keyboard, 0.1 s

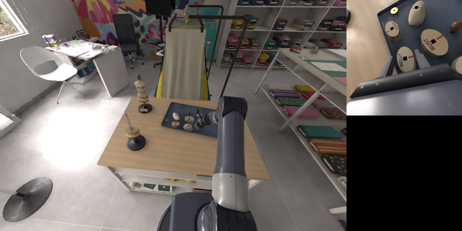R 123 749 621, -63 72 29, 43 1 90, 57. Base. Head 6 45. Camera 1534, 0 71 70, 100 0 0

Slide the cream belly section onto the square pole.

> d1 w3
